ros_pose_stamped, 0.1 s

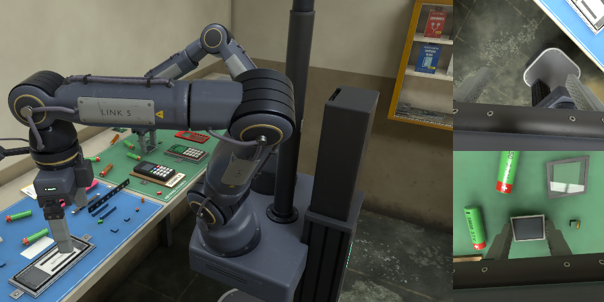R 554 -153 871, 0 0 -100, 0 -100 0, 46. L 198 471 1116, 0 0 -100, 58 -82 0, 110. Base. Camera -263 790 1535, 40 -77 -49, -89 -46 1
right_pose: {position: {x: 0.5544, y: -0.1530, z: 0.8712}, orientation: {x: 1.000, y: -0.001, z: -0.002, w: 0.001}}
right_gripper: {position: 0.0457}
left_pose: {position: {x: 0.1976, y: 0.4713, z: 1.1163}, orientation: {x: 0.953, y: 0.303, z: -0.002, w: 0.001}}
left_gripper: {position: 0.1100}
base: {forward: 0.0000, left: 0.0000, turn_left: 0.000}

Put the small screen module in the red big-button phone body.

right_pose: {position: {x: 0.5542, y: -0.1523, z: 0.8755}, orientation: {x: 1.000, y: -0.001, z: 0.002, w: 0.002}}
right_gripper: {position: 0.0429}
left_pose: {position: {x: 0.1977, y: 0.4714, z: 1.1163}, orientation: {x: 0.953, y: 0.303, z: -0.002, w: 0.001}}
